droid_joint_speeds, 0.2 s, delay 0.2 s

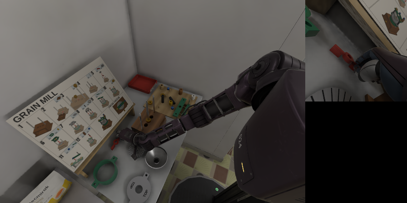R joints 21 15 -47 64 -44 -45 88, 561 -136 6, 41 -16 -90, 88 -18 44, 1, tips 16 52 95, 17 65 105, 3 68 105, -8 32 50, -18 32 45. Torso joints 803. Base. Camera 262 182 742, 22 -63 -74, -96 -29 -4

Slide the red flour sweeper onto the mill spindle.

[-0.15, 0.11, 0.02, 0.63, 0.24, -0.34, -0.38, 1.00, 0.000, 0.000, 0.000, 0.000, 0.000, 0.000, 0.000, 0.000, 0.000, 0.000, 0.000, 0.000, 0.000, 0.000, 0.000, 0.000, 0.000, 0.000, 0.00]
